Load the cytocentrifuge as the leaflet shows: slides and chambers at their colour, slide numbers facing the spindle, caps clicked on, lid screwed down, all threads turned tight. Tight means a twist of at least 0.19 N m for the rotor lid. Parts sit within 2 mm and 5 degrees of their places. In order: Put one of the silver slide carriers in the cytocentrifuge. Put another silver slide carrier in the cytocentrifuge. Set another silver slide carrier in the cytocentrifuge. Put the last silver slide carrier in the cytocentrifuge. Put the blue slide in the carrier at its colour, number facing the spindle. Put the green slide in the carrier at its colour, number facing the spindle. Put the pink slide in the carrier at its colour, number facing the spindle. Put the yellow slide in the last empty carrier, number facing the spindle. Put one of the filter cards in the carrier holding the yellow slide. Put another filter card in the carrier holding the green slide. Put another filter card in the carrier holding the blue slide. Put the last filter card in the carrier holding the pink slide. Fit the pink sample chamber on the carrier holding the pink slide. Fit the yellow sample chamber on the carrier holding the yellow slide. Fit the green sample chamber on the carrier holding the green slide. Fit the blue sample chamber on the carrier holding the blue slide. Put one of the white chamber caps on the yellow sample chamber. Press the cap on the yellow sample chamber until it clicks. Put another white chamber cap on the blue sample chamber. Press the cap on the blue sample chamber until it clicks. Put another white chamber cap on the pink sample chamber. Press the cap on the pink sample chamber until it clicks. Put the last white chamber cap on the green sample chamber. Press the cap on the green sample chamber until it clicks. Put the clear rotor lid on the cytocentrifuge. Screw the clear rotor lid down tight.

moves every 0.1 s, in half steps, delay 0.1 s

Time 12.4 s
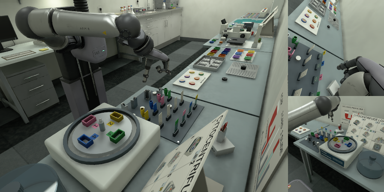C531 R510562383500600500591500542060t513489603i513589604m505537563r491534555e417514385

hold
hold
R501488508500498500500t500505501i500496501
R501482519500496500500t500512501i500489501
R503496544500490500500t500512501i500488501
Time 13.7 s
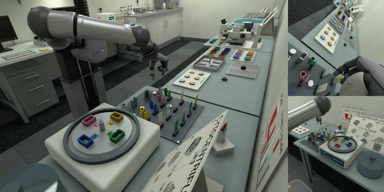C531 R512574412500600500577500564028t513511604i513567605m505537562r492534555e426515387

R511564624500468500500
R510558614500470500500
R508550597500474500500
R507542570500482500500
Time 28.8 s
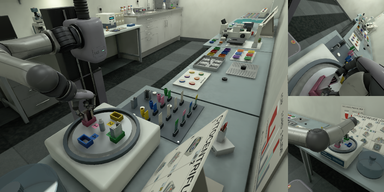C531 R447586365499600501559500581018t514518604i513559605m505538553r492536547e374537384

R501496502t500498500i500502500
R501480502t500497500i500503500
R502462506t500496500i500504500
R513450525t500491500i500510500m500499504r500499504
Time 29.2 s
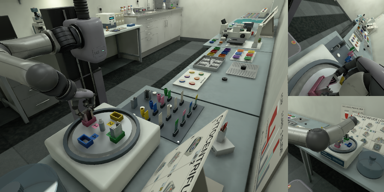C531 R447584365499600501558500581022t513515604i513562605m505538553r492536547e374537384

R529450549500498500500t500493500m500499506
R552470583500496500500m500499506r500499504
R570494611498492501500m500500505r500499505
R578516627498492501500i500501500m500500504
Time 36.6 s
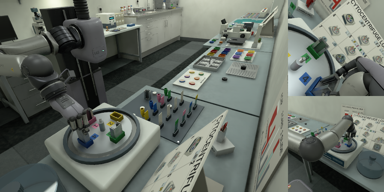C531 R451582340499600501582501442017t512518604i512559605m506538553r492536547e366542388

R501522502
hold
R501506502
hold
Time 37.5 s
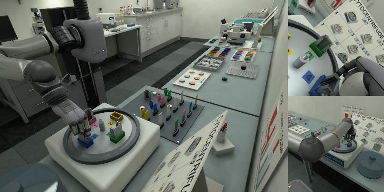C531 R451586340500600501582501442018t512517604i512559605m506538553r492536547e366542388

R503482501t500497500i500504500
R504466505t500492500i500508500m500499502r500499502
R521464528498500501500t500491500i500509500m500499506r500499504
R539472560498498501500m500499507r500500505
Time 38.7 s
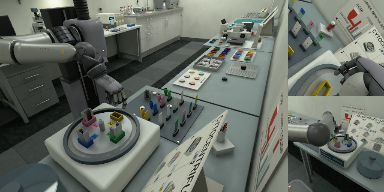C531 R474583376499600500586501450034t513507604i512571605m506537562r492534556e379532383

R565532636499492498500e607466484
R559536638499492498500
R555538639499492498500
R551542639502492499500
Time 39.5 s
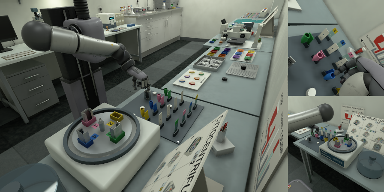C531 R494596423499600500591501458034t513507604i512571605m506537562r492534556e422524383

R529536590
R517532558
R508520527502498499500
R502510512
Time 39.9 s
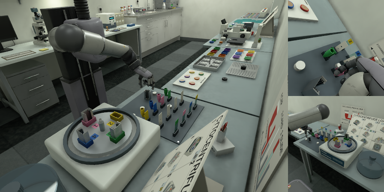C531 R500603439500600500592500462034t513507604i512571605m506537562r492534556e440528390

hold
hold
hold
R500512500498500501500t500505500i501495500
R499526498497500499500
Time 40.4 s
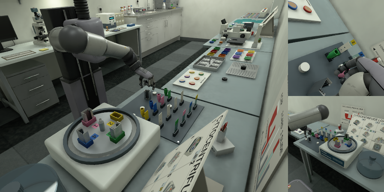C531 R500604441500600501593501462034t513507604i512571605m506537562r492534556e441529391

R499538498t500505500i500495500
R500538500t500504500i500495500
R500526500t500504500i500495500
Rt500504500i500495500
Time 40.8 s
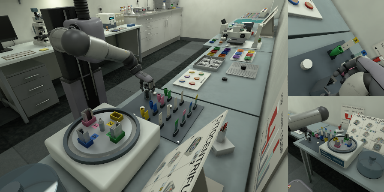C531 R500609440500600500593500462027t513512604i513566605m506537562r492534556e442532391

Rt500504500i500495500
R499500503t500504500i500496500
Rt500504500i500495500
Ri500496499
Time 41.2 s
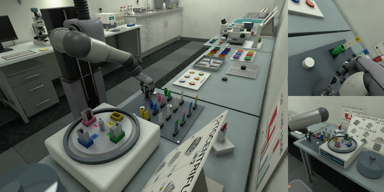C531 R500611440500600500593500462020t513516605i513560605m506537562r492534556e443533391

Rt500510498i501490498m500500498r500500498
Rt501516496i502485496m500500497
Rt501517496i502484496r500500497
R500496500t501518496i502482495m500500497
R500482500t501517496m500500497r500500498
R499464498r500500498
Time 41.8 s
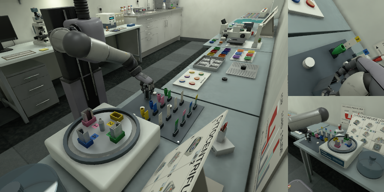C531 R500611440500600500593500462017t513518604i512559605m506537559r492534553e443533391

R490442478500502500500i503483495m500500497r500500498
R481428454500504500500
R469424422500508500500m500500498r500500498e404458459
R460426402500510500500m500500498r500500498e379466455
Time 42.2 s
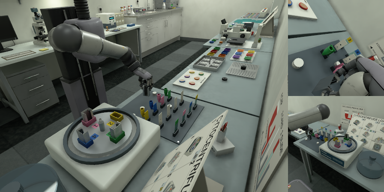C531 R498601435500600500592500461017t513518604i513559605m506537556r492534551e438527389

R453430389500510500500e364474460
R452434386501510502500m500501498r500501498e359482471
R451438384501510502500e361496481
R452442381500512500500
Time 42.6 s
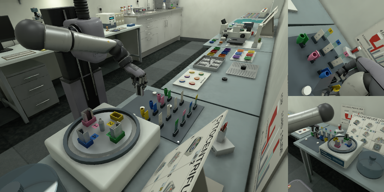C531 R490589416500600500589500455017t513518604i513559605m506538553r492535548e415522382

R451450377498512501500
R449456374498512501500r500501499
R448464374498512501500
R449470374500512500500
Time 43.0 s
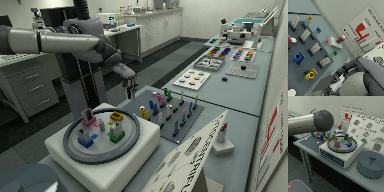C531 R481581394500600500586500449018t513518604i513559605m506538553r492536547e393525381

R452476381500512500500
R458482396501510502500
R468492424
R480504452498504501500
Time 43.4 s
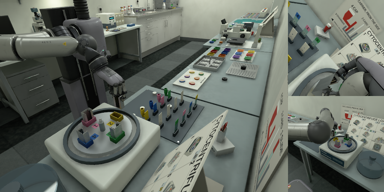C531 R473577374500600501583500444018t513518604i513559605m506538553r492536547e379531383

R491506476
R497504491498502501500
hold
hold
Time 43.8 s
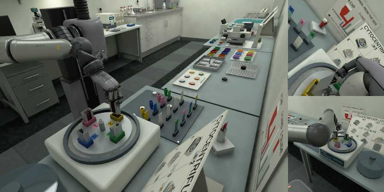C531 R471578369500600500582500442018t513518604i513559605m506538553r492536547e376533384

hold
hold
hold
R501498504
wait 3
R501506502502500499500
R501514504
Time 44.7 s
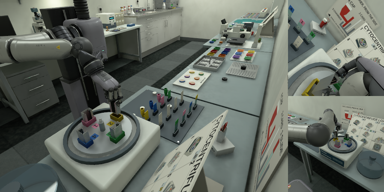C531 R471578369500600500582500442018t513518604i513559605m506538553r492536547e377532384

R501518502502502499500
R501518502
R501518502
R501522502
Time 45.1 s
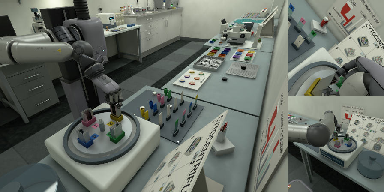C531 R471581369500600501581500442018t513518604i513559605m506538553r492536547e377533383

R501522502
R501522504
R501514502
hold
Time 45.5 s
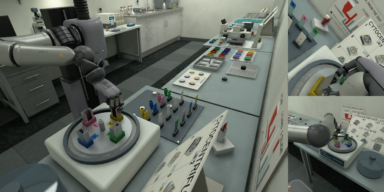C531 R471585369500600501581500442018t513518604i513559605m506538553r492536547e377533383

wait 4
Rt501509498i501491498
Rt500501500i500499500
R501500502500502500500t500498500i500502500
R501496502t500497500i500503500
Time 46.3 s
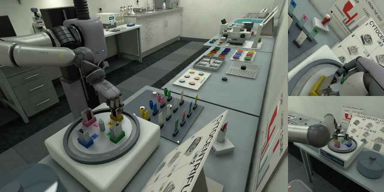C531 R471586369500600501581500442019t513517604i513559605m506538553r492536547e377534383

R501482502500500500500t500497500i500504500
R506468504t500496500i500505500m500499502r500499502
R531464514t500498500m500499505r500499504
R561468527m500498506r500499505e558466485
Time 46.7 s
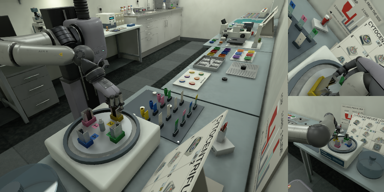C531 R471583369500600501581501441024t513513605i512563605m506538553r492536547e377533383

R594482542498504501500m500499506r500499505
R619494550497506499500m500500505r500499504
R632502558497506499500r500499504
R637508559499506498500
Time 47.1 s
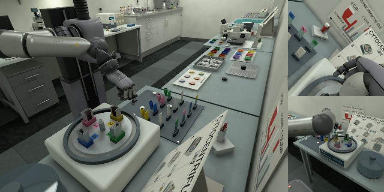C531 R485580375500600501580500440025t513512604i512566605m506536560r492534553e391525381

R635516561499506498500e651478517
R635522559499506496500e646492527
R633532560e643508537
R632538558499504496500e639518547
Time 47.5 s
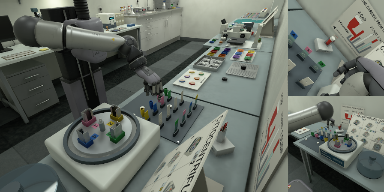C531 R509582385501600500578500437026t513512604i512566605m506537562r492534555e418520383

R630544559497506499500e634532557
R625548556497506497500
R617548553
R605544547499504496500
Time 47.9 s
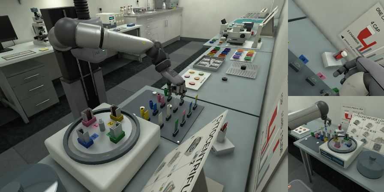C531 R532590394501600499576499435026t513512604i512566605m506537562r492534556e442524392

R576538534
R546532521
R521520510
hold
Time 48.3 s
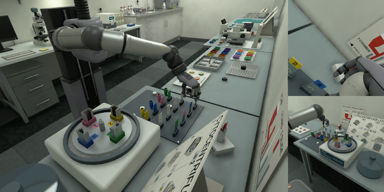C531 R547597401502600499574498433026t513512604i512566605m506537562r492534556e456532403

hold
hold
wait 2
R497498499
hold
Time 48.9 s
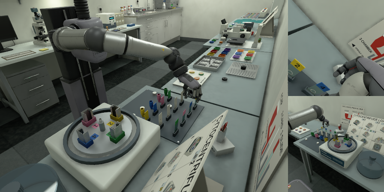C531 R548598401503600499574497433026t513512604i512566605m506537562r492534556e457533404

hold
hold
hold
R499506503498502501500t500505500i500495500
R501514502
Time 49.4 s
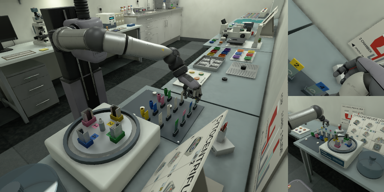C531 R547598401503600499574497433026t513512604i512566605m506537562r492534556e457533404

R501518502t500505500i500495500
R500516500498500501500t500504500i500495500
R500514500t500504500i500495500
R498512501t500504500i500495500
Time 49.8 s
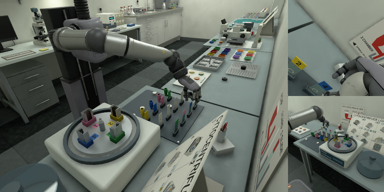C531 R548601401502600498574497433018t513517605i513560605m506537562r492534556e458534405

R499510503t500504500i500495500
R499510503t500504500i500495500
R499510503t500505500i501495500e502512499
R499510503i501495500e499514498
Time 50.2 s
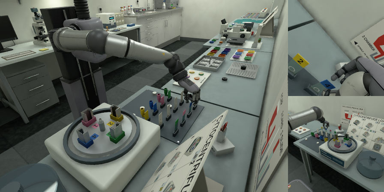C531 R547603401502600497574497433011t513522605i513554605m506537562r492534556e458535405

R498508501t500505500i501495500
R498508501t500505500i500495500
Rt499505500i500495500
R501502502t499505500i500495500
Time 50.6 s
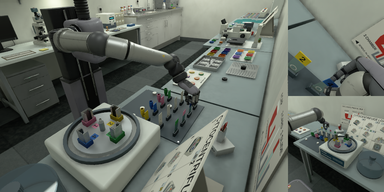C531 R547605401502600498574497433002t513527605i514549606m506537562r492534556e458537405

R501500502t500505500i501495500
Rt500505500
Rt500505500
Rt501503499i501495499
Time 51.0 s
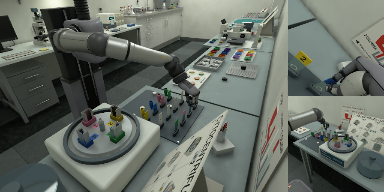C531 R548606401502600497574497433000t512532605i514544606m506537562r492534556e458537405

Rt501507497i501492497m500500498r500500498
Rt501508496i501490496m500500497
Rt501510496r500500497
Rm500500497
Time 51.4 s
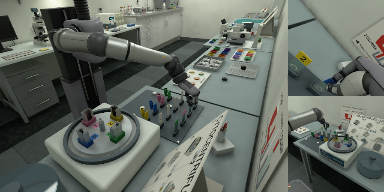C531 R548606401502600497574497433000t512533604i514542605m506537560r492534554e458537405

Rm500500497r500500498
R499496503r500500498
R499480503
R498462501m500500497r500500498
R490440497500504500500
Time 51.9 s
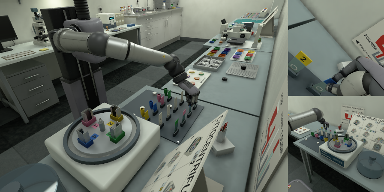C531 R548605401502600497574497433000t512533604i514542605m506537557r492534551e458537405

R479426489500510500500r500500498
R448424470500524500500e459450464
R418430451500536500500m500501498r500501498
R394436437500548500500
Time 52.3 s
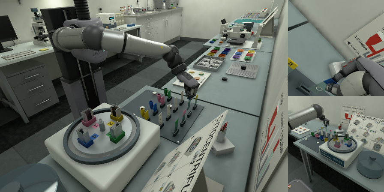C531 R544594399502600497570497429000t512533604i514542605m506537554r492534549e455530402

R382438428500554500500
R379440427501556502500e420452455
R377440426501556502500r500501499e416462458
R377444426499556503500e417468465
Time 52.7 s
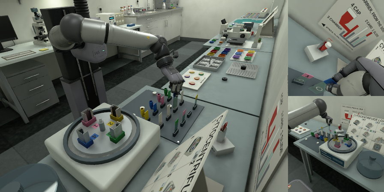C531 R525583387502600497546496411000t512533604i514542605m506538552r492535548e441520393

R376448424499558503500e416472469
R374452425499558503500e418478473
R374456423499560503500e416484475
R374460423499560503500e418492479
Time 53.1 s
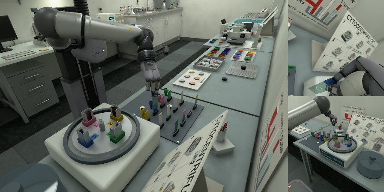C531 R504574373500600497514497401000t512533604i514542605m506538552r492536547e427515387

R374462423498560501500e419496483
R371468422498560501500e420502485
R371470422498560501500e421506488
R371474422498560501500e426512491
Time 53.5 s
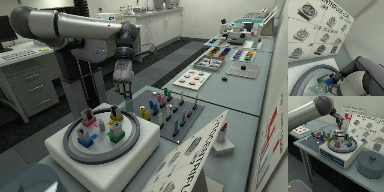C531 R482567359499600496478496403000t512533604i514542605m506538552r492536547e412514384

R376476424496558501500e433506497
R385478431497554503500e446494503
R402482442498546501500e459482509
R430494460498534501500e472490506
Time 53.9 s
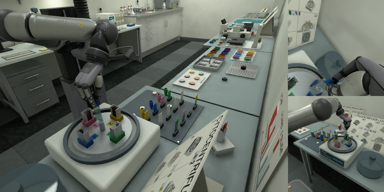C531 R460563346498600495446495416000t512533604i514542605m506538552r492536547e400515383

R456504473498522501500
R478508487
hold
hold
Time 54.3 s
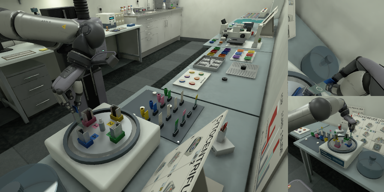C531 R450563340497600495433494426000t512533604i514542605m506538552r492536547e396514384

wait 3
R501498504
hold
R503498503
hold
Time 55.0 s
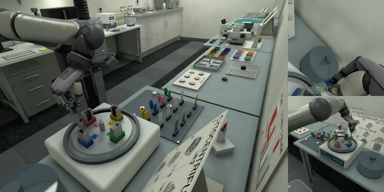C531 R450564339496600495433494426000t512533604i514542605m506538552r492536547e396514384

hold
hold
hold
R497506503499504503500
R495512504499506503500e507494502
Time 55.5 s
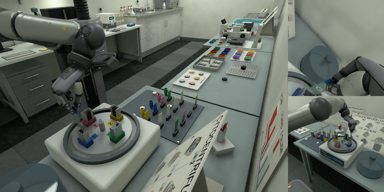C531 R450564339496600495433494426000t512533604i514542605m506538552r492536547e396514384

R495518504e507492502
R499516503e505492502
R499516503
R501520502
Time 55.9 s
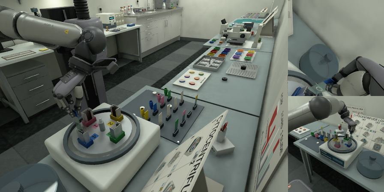C531 R450567340495600495431493428000t512533604i514542605m506538552r492536547e397513384

R501528502
R501538502
R499544503
R499544503
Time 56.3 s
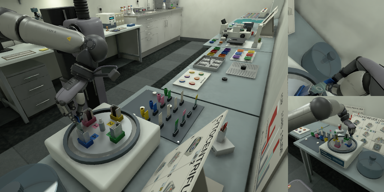C531 R450572340495600495431493428000t512533604i514542605m506538552r492536547e398514383

R499538503
R501528502
R501516504
hold
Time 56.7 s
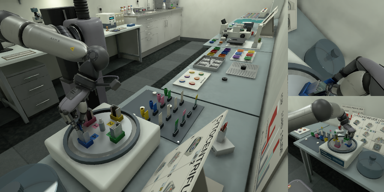C531 R450578340495600495431493428000t512533604i514542605m506538552r492536547e399516383

Rt502510497i501492497
hold
hold
Rt501504499i501495499
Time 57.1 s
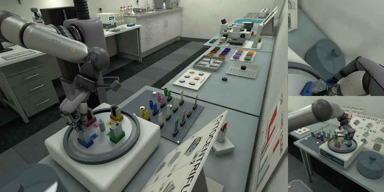C531 R450579340495600495431493428000t512534604i514543605m506538552r492536547e399516383

Rt500499500i500499500
R501500502501498502500t500498500i500501500
R501498502t500497500i500503500
R501482502t500497500i499504500
R503464503t500492500i498512500m500499502r500499502
